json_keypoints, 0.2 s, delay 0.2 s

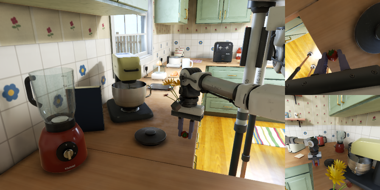R 494 -270 41, 7 -1 -100, 18 -98 2, 28. Camera 1101 37 419, -72 -62 -31, -64 76 -2
{"arm": {"points": [485.6, -268.2, 161.1, 489.4, -245.9, 40.8, 497.9, -293.3, 42.0]}}

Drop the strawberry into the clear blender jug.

{"arm": {"points": [505.8, -287.9, 242.5, 534.6, -274.1, 124.4, 535.9, -321.6, 128.8]}}
